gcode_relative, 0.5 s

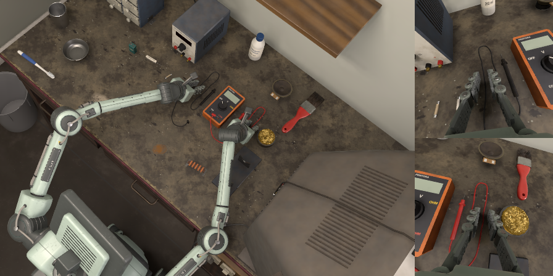R 865 -80 784, 64 -1 -77, -1 -100 0, 20. L 858 181 782, 70 -3 -71, -4 -100 0, 20. Camera 155 -328 2394, 32 19 -93, 65 -76 7

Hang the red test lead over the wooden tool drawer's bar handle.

T1 G91 G1 X1.0 Y-0.1 Z-6.3
T2 G91 G1 X1.5 Y0.0 Z-5.7
